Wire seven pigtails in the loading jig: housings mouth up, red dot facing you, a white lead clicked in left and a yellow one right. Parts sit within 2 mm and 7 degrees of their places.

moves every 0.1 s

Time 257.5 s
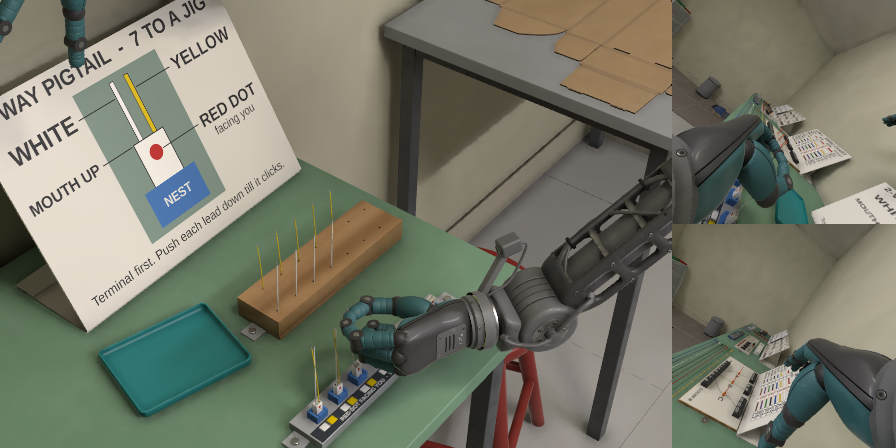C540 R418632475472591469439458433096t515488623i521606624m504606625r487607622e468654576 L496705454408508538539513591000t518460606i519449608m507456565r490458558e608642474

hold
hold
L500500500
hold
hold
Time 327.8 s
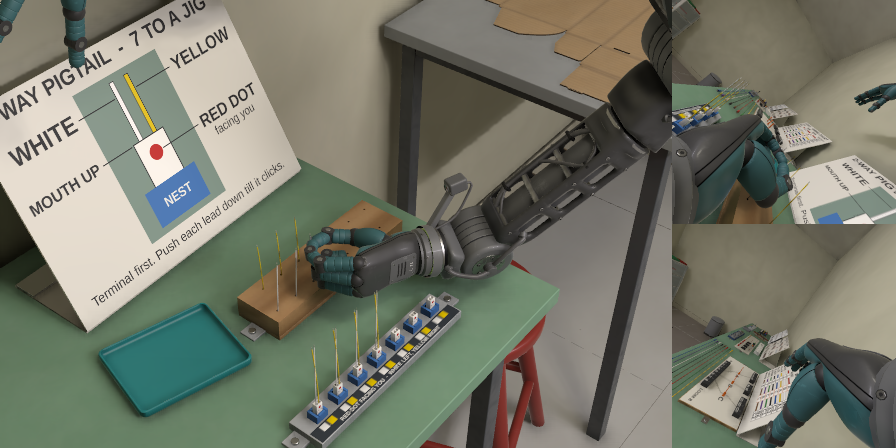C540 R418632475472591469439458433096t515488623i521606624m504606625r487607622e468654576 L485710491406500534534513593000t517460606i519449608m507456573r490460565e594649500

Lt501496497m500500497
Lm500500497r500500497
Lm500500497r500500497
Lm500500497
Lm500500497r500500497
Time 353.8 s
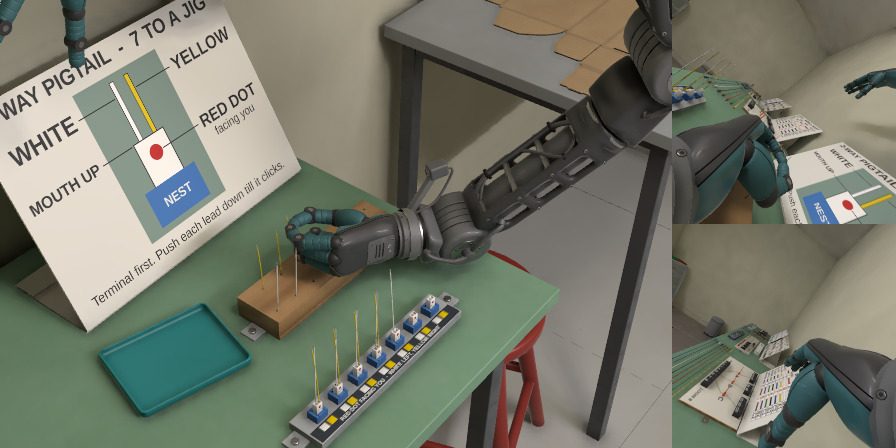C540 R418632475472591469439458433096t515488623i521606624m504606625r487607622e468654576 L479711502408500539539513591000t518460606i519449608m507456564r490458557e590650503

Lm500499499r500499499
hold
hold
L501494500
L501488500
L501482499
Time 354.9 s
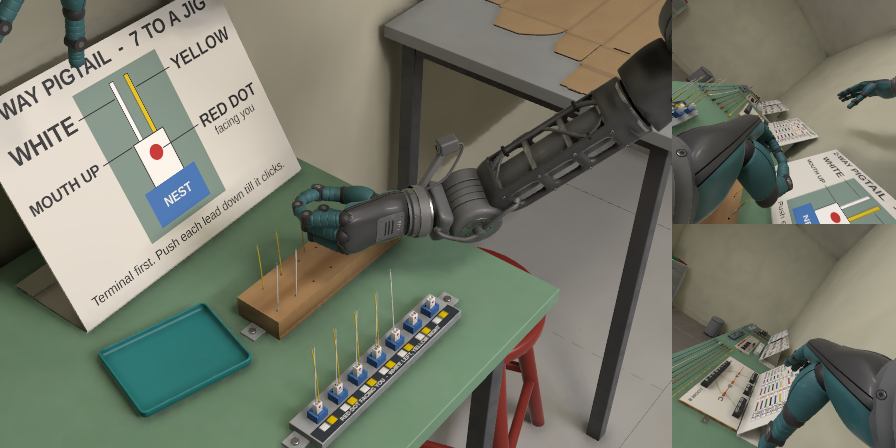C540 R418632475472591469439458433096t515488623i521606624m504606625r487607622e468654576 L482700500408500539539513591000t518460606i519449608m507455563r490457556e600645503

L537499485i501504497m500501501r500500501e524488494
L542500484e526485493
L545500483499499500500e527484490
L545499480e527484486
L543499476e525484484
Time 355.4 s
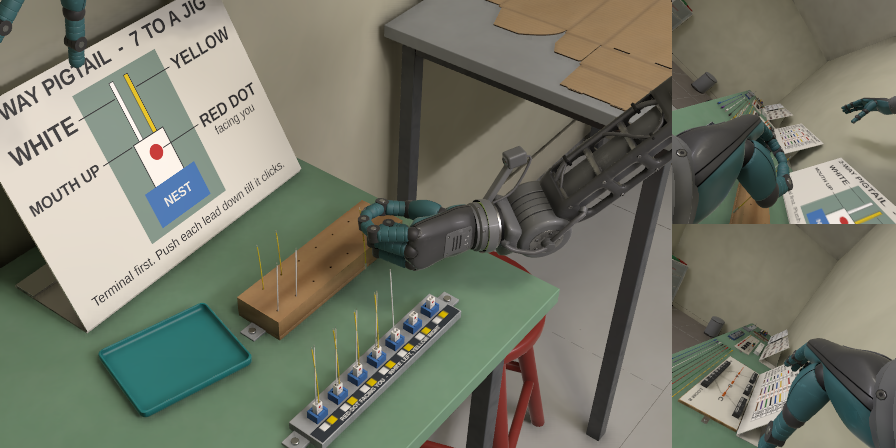C540 R418633475472591469439458433096t515488623i521606624m504606625r487607622e468654576 L503700491408501538538513591000t518460606i519449608m507456564r490457557e613638498

L538499471500500500500e521486482
L526499464e514490480
L513500461
L496501468500500500500
L487502480
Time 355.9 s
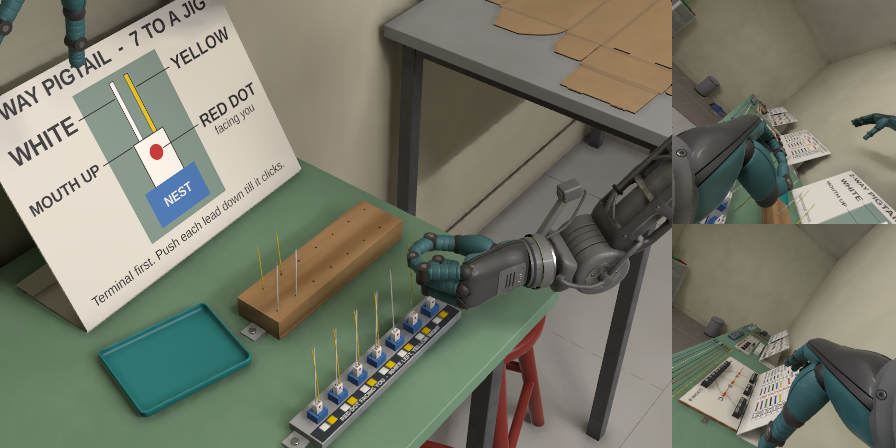C540 R418632475472591469439458433096t515488623i521606624m504606625r487607622e468654576 L514700474408501539538513591000t518460606i519449608m507456564r490457557e619634488

L489501492
L496501498
hold
hold
hold
hold
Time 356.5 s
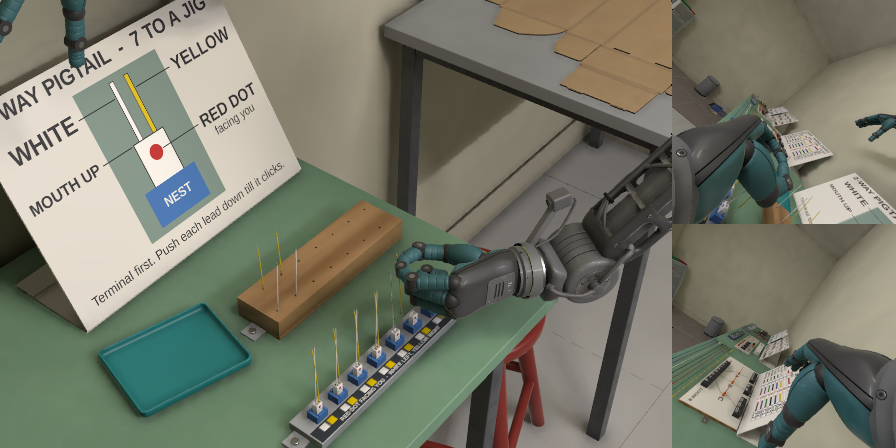C540 R418632475472591469439458433096t515488623i521606624m504606625r487607622e468654576 L511700472408501538538513591000t518460606i519449608m507456564r490457557e617636487

hold
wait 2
L497503495
L496506490
L495506489
L497505493
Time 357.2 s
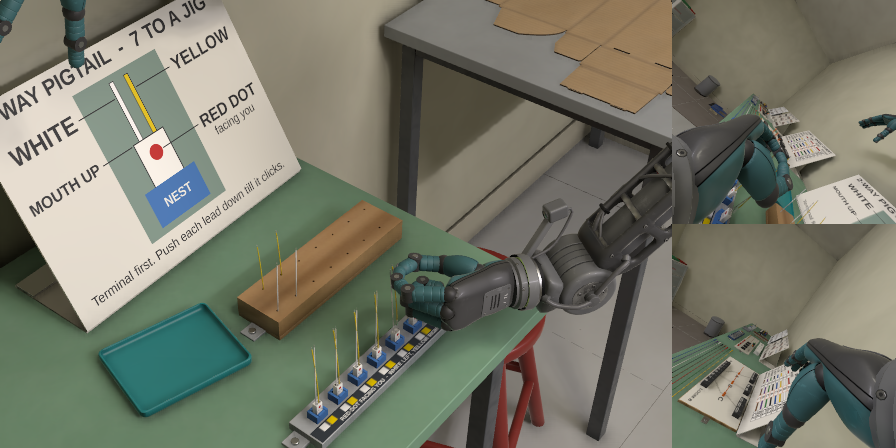C540 R418632475472591469439458433096t515488623i521606624m504606625r487607622e468654576 L509702469408501538538513591000t518460606i519449608m507456564r490457557e615637486

L499503497
L500502499
L500502500
L500502501
hold
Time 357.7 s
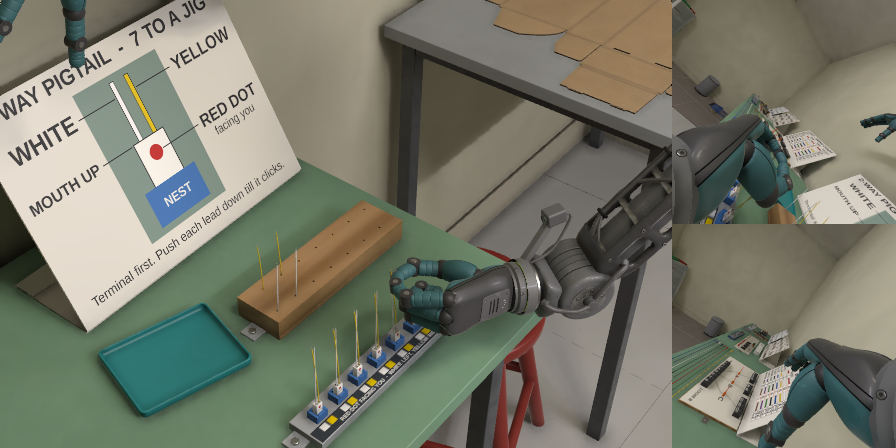C540 R418632475472591469439458433096t515488623i521606624m504606625r487607622e468654576 L509703468408501538538513591000t518460606i519449608m507456564r490457557e614638485

L501501501
L501501500
L501502500
hold
L500501500
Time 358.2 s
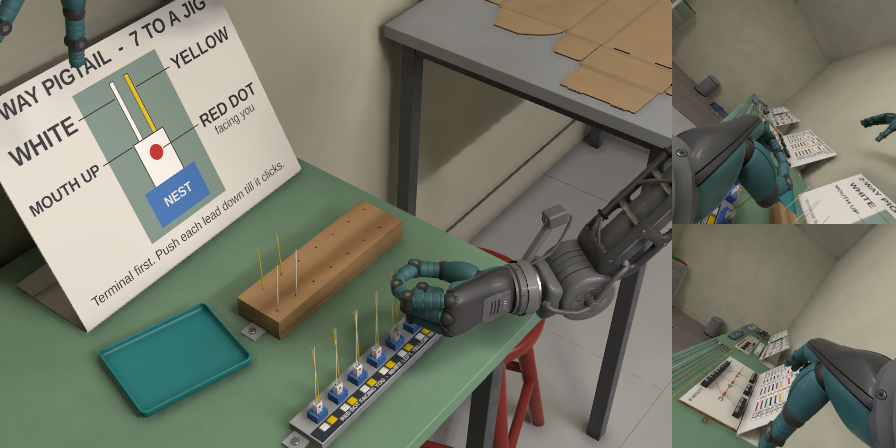C540 R418632475472591469439458433096t515488623i521606624m504606625r487607622e468654576 L509704469408501538538513591000t518460606i519449608m507456564r490457557e614638485

hold
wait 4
L499503500t500498499i501502498
L499505500t500501500i500501500
L500504500t500502500i500498500
L502501500t500505500i499496500
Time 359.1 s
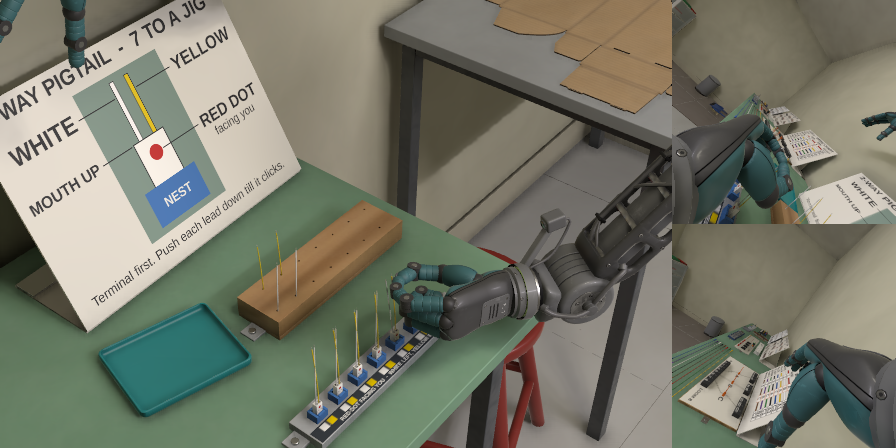C540 R418632475472591469439458433096t515488623i521606624m504606625r487607622e468654576 L509705469408501538538513591000t518461606i520449608m507456564r490457557e613639485

L509497498499500499500t500510500i499488500m500501502r500501502
L515494497497501499500t500507500m500501506r500501505
L514488503490505497500t500504500i499493500m500500506r500501505
L507483512482510494500m500500506r500501505
L498480520477513492500m500500505r500502504
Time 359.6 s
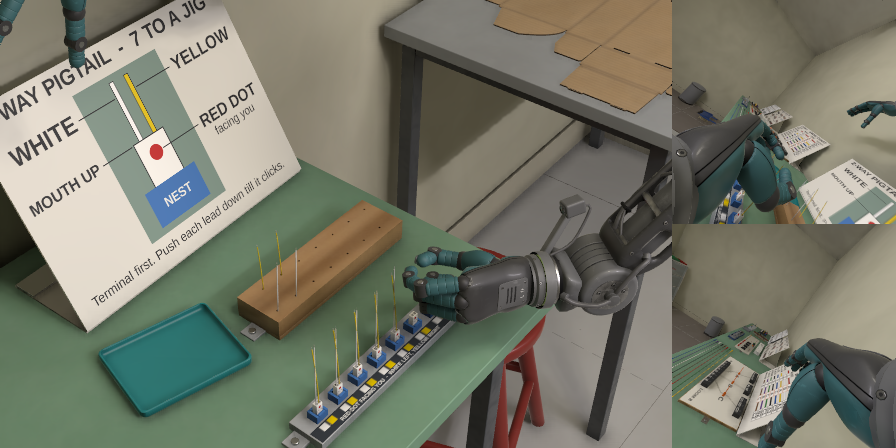C540 R418632475472591469439458433096t515488623i521606624m504606625r487607622e468654576 L514700471412514545547526584006t518468606i518438608m507456571r490459563e619634483

L494482523474514491500
L490487526473514491500
L486493526473514491500r500500501
L483501524474515491500
L481508520474515491500
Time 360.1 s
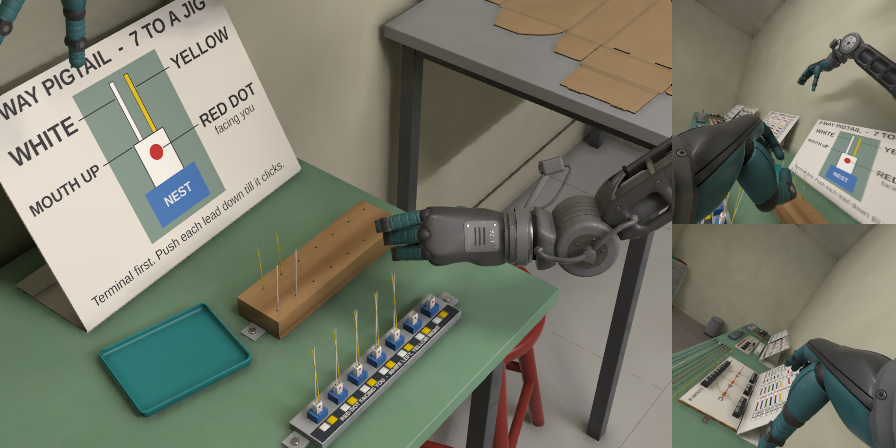C540 R418633475472591469439458433096t515488623i521606624m504606625r487607622e468654576 L509698484429549550571549551006t518468606i518438608m507457574r490460566e625628477

L481515516473515491500
L481519512473514491500
L481521510473514491500
L481522508474514491500
L482522506475514491500
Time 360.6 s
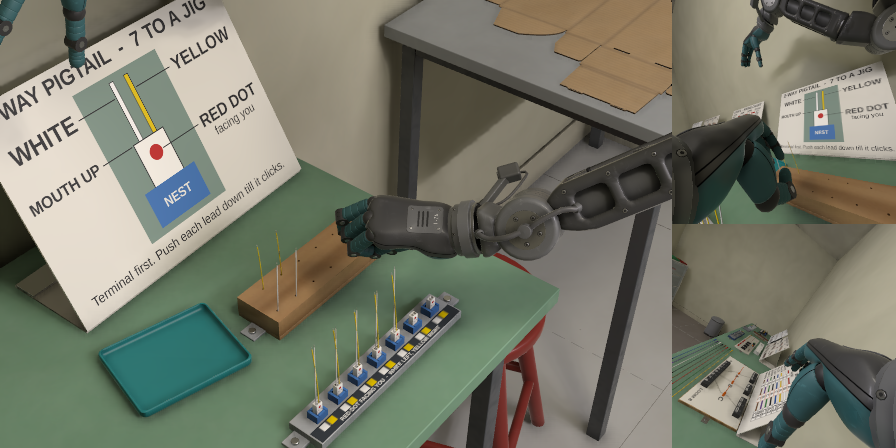C540 R418633475472591469439458433096t515488623i521606624m504606625r487607622e468654576 L500709489449579535585552506006t518468606i518438608m507457574r490460566e618633467

L483521501478512492500
L487515486486508495500
L491510473
L495509474
L497511484
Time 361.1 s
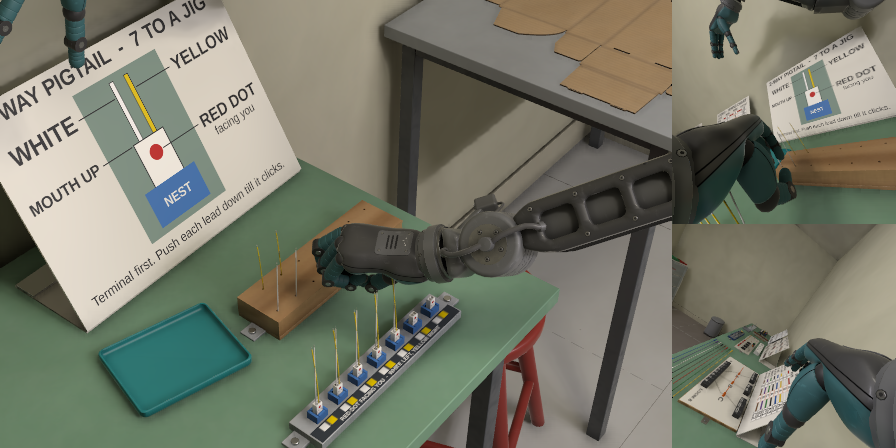C540 R418632475472591469439458433096t515488623i521606624m504606625r487607622e468654576 L495717480457587525588546490006t518468606i518438608m507457574r490460566e609635453

L498508496
hold
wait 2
L500500500
L500500501
L500500503
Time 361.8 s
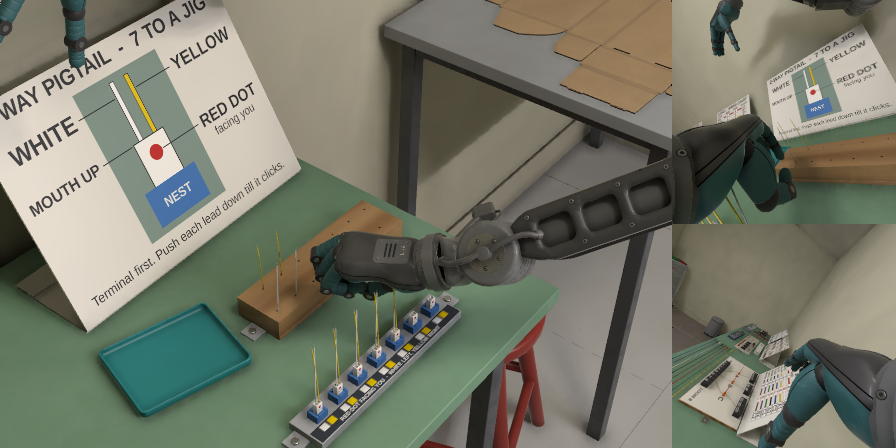C540 R418632475472591469439458433096t515488623i521606624m504606625r487607622e468654576 L494718480457587525588547490006t518468606i518438608m507457574r490460566e608636454

L500501504
L500503503
L501504501
L501505500
L501505499
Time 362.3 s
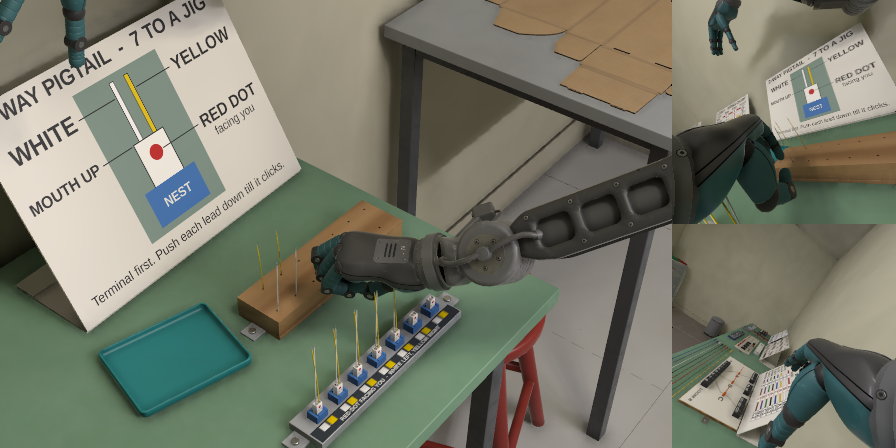C540 R418632475472591469439458433096t515488623i521606624m504606625r487607622e468654576 L495719481457587525588546490006t518468606i518438608m507457574r490460566e608637455

L501505498
L503506497500500501500
L504507496501500503500
L506508497e502505516
L506511499e501505515
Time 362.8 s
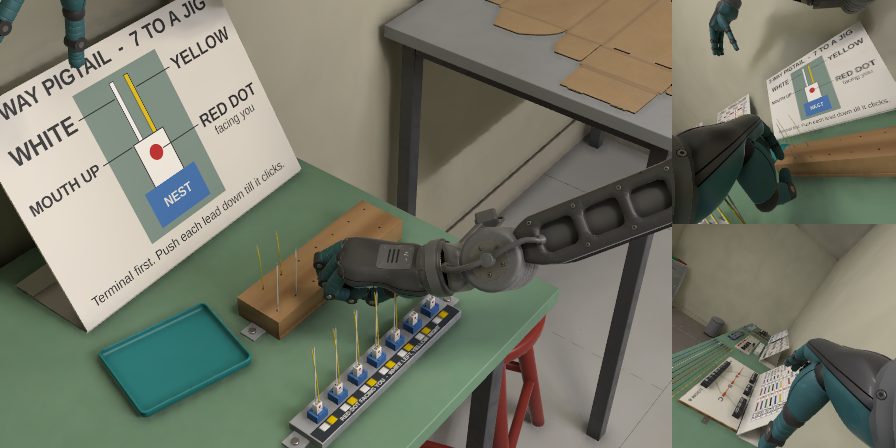C540 R418632475472591469439458433096t515488623i521606624m504606625r487607622e468654576 L495720479456587524588547489006t518468606i518438608m507457574r490460566e608637456

L507515501501500499500
L509519500501500496500
L509521500501500493500
L509522501501500492500
L506520502502500495500
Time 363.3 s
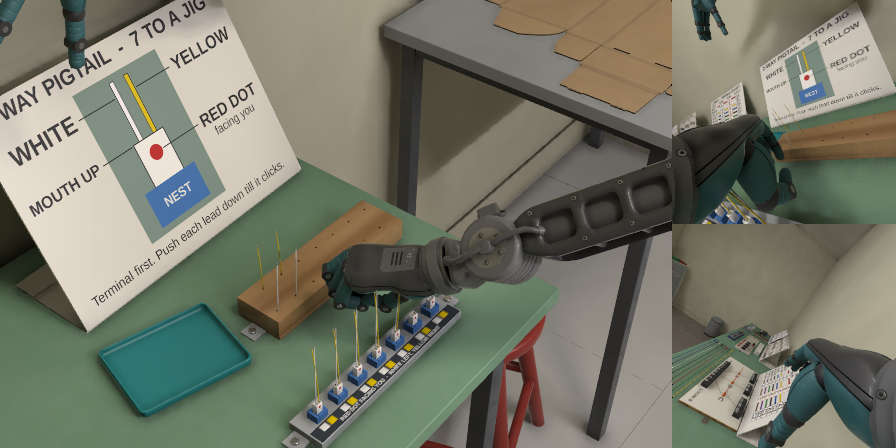C540 R418633475472591469439458433096t515488623i521606624m504606625r487607622e468654576 L499723478469593519593534488006t518468606i518438608m507457574r490460566e606633447

L504517502
hold
L501514504505501504500
hold
hold
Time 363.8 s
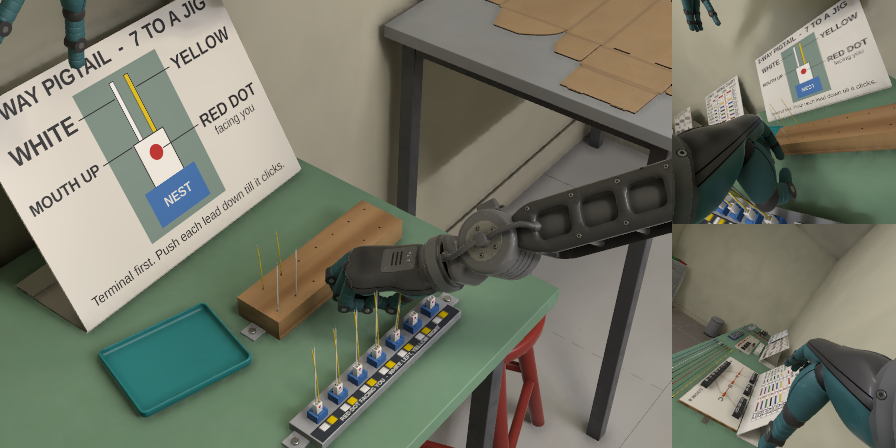C540 R418633475472591469439458433096t515488623i521606624m504606625r487607622e468654576 L501724478473595518595530488006t518468606i518438608m507457574r490460566e605632443

hold
L493503504506500508500
L487492505506500512500
L484485506507500515500
L487481504505500513500
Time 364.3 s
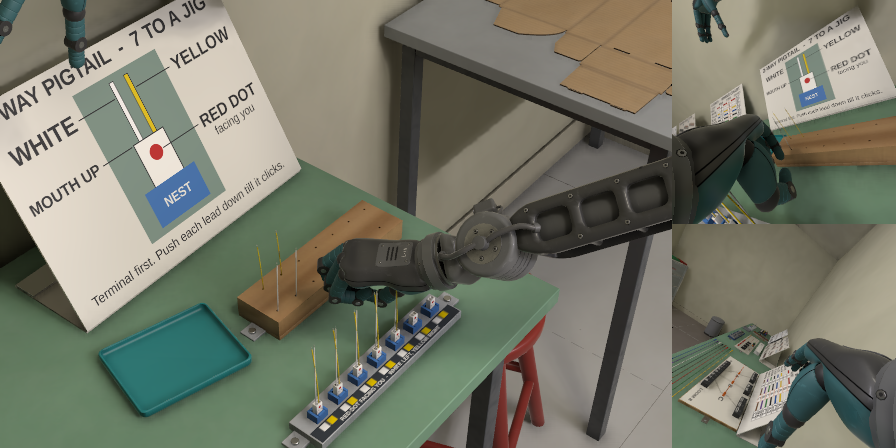C540 R418633475472591469439458433096t515488623i521606624m504606625r487607622e468654576 L497721479464591522591539489006t518468606i518438608m507457574r490460566e607634449

L493483502503500509500
L497488506
L502493517
L504494528502499501500
L502494528509494504500
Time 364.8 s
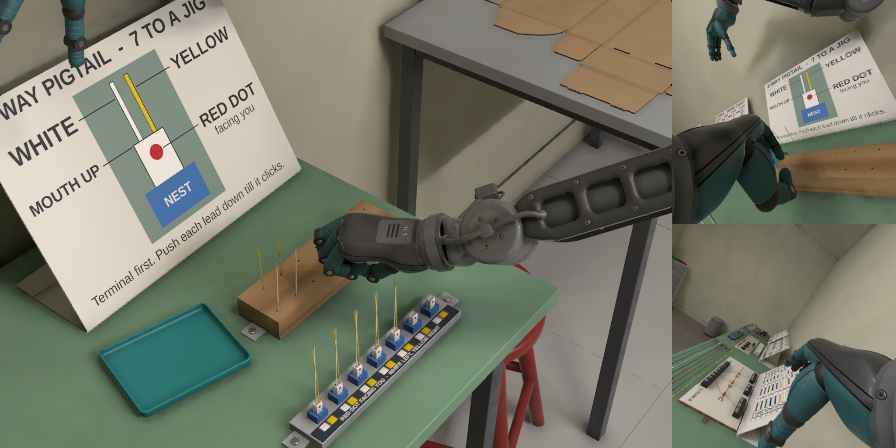C540 R418632475472591469439458433096t515488623i521606624m504606625r487607622e468654576 L496715486457587525588546490006t518468606i518438608m507457574r490460566e611635456

L498493521517489508500
L496493513522485510500
L494494507524484511500
L492495503525483511500
L490496500525483512500
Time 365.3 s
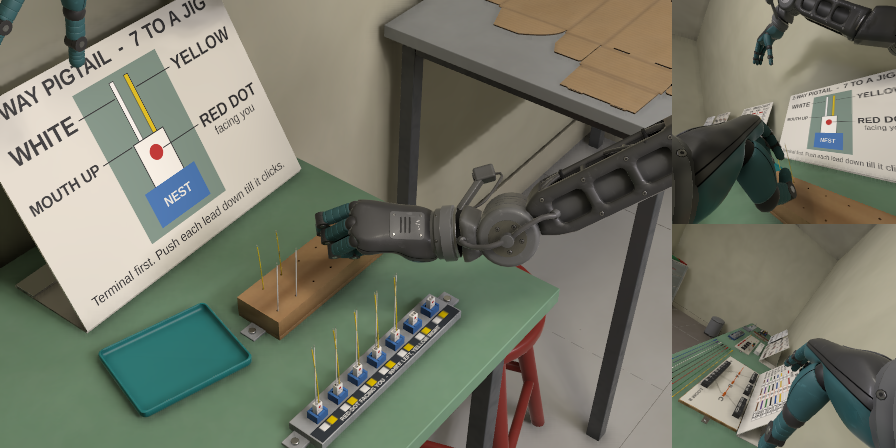C540 R418632475472591469439458433096t515488623i521606624m504606625r487607622e468654576 L493710493437566541577556530006t518468606i518438608m507457574r490460566e612639481

L489497498525483512500
L488499496525483512500e480511535
L489501493525483511500e477511532
L491503491525483511500
L495505488525483511500
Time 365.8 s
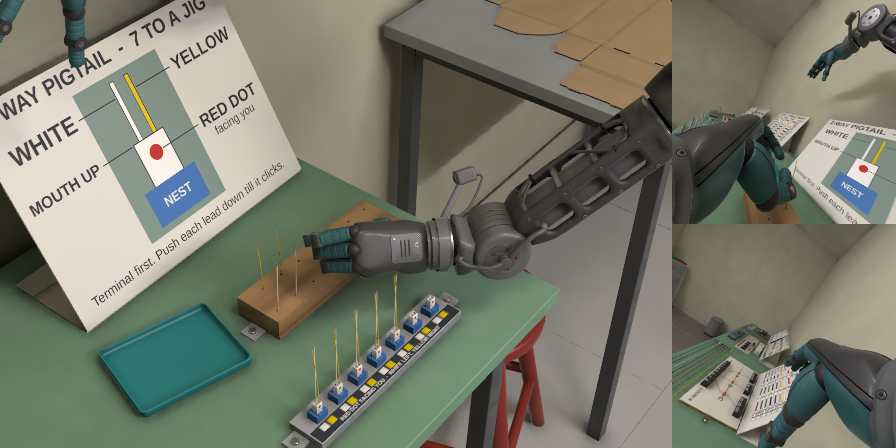C540 R418632475472591469439458433096t515488623i521606624m504606625r487607622e468654576 L487709491415532541552545573006t518468606i518438608m507457574r490460566e603645497

L497506487525483511500
L499506488525484511500
L499506489523485511500
L496505491517488508500
L490503494511493505500
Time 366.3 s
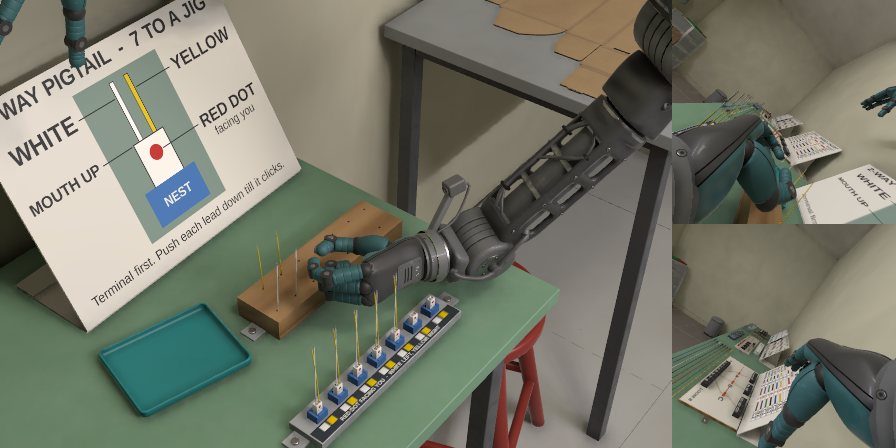C540 R418632475472591469439458433096t515488623i521606624m504606625r487607622e468654576 L485710484403503523523517596006t518468606i518438608m507457574r490460566e592648506

L485502498505497502500
L483501501
L488500502
hold
hold
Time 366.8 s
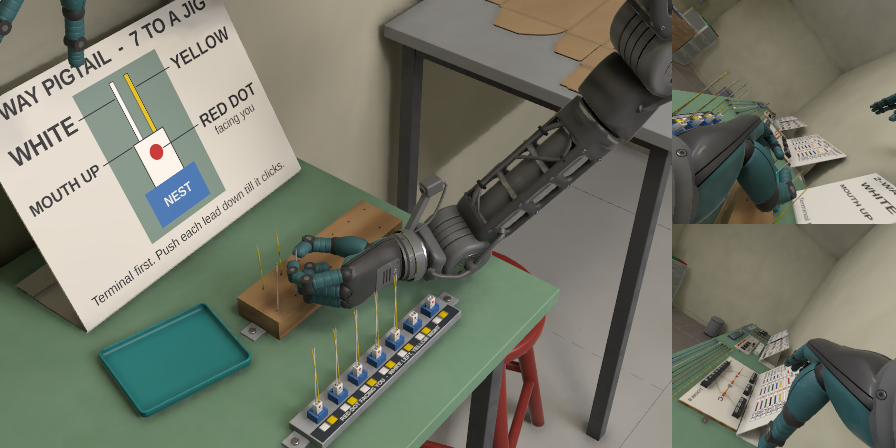C540 R418632475472591469439458433096t515488623i521606624m504606625r487607622e468654576 L479710484402500521520513597006t518468606i518438608m507457574r490460566e587649507

hold
hold
L499500500t499495500i500505500
hold
Lt500496500i501505500
Li501505500
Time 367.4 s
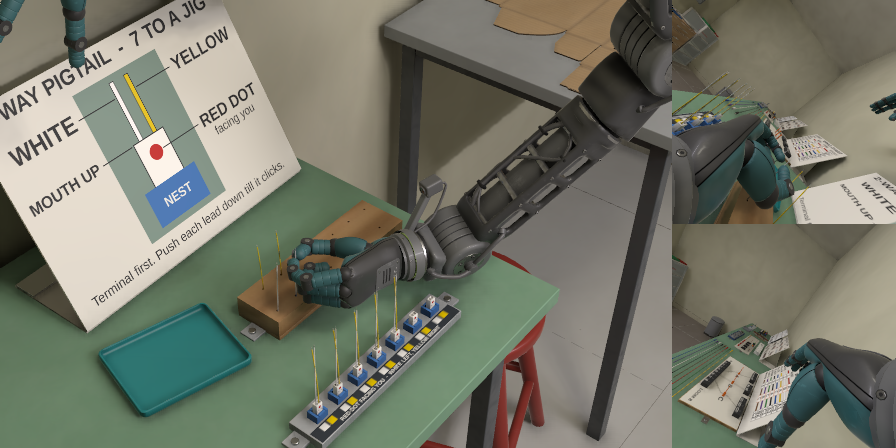C540 R418632475472591469439458433096t515488623i521606624m504606625r487607622e468654576 L479710484402500521520513597000t517464606i518442608m507457574r490460566e587649507

Li501505500
Lt500499500i500505500
Lt500501499i500502499
Lt500497498i500503498m500500498r500500498
Lt500496500i500502500m499500500r500499500
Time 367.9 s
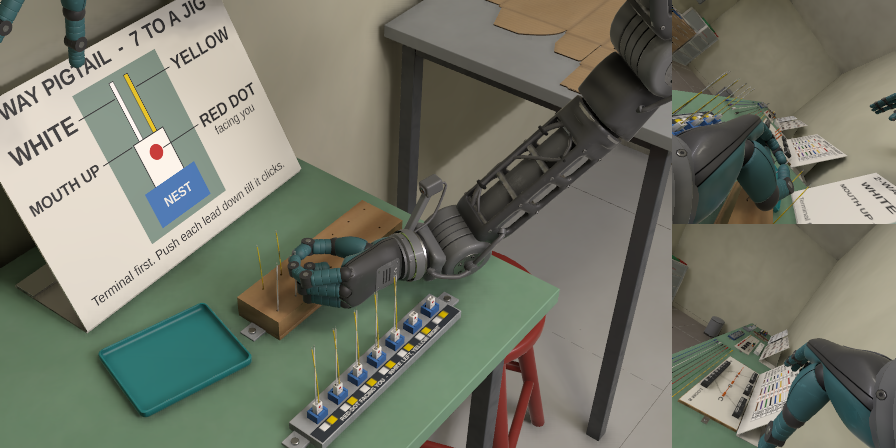C540 R418632475472591469439458433096t515488623i521606624m504606625r487607622e468654576 L479710484402500521520513597000t518463606i519448607m507457574r490460566e587649507

Lr500500501
Lt500497501r500500501
hold
Lt500499499i500503498r500500499
Lt500498498i501504497m500500497r500500497
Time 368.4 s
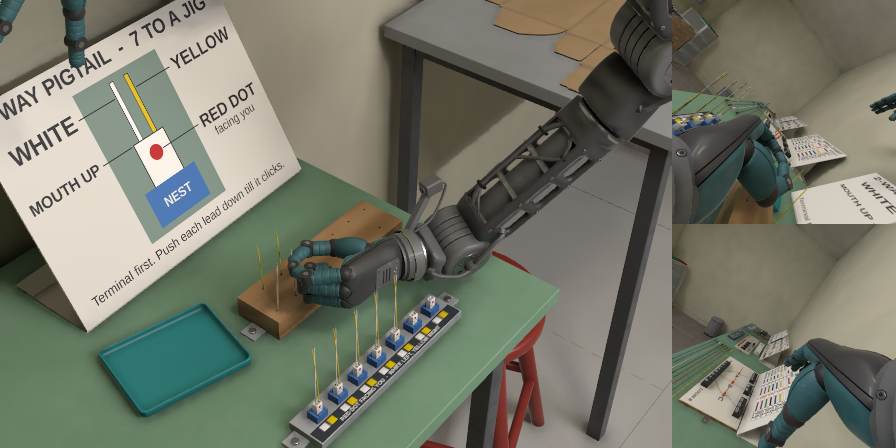C540 R418632475472591469439458433096t515488623i521606624m504606625r487607622e468654576 L479710484402500521520513597000t518460607i519449608m506457573r490460566e587649507

hold
L500497500t501496498i501504498m501500497r500500497
L500491499i501505498m500500497r500500497
L501485499m500500497
L501480500m500500497r500500497
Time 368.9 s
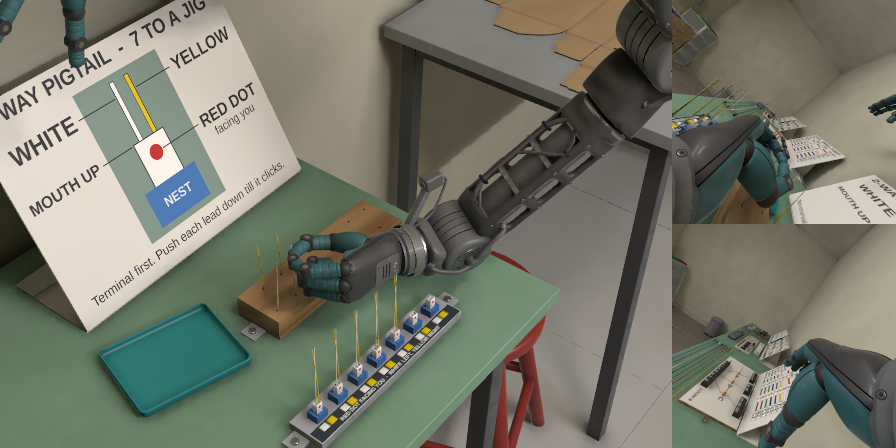C540 R418632475472591469439458433096t515488623i521606624m504606625r487607622e468654576 L479707484402500521520513597000t518460606i520450608m506457569r490460561e590648508

L502479500
L505482499t500495497m500500497r500499497
L512489501e517493498
L522495508e520492496
L532498514500501500500m500499498r500499498e527490489
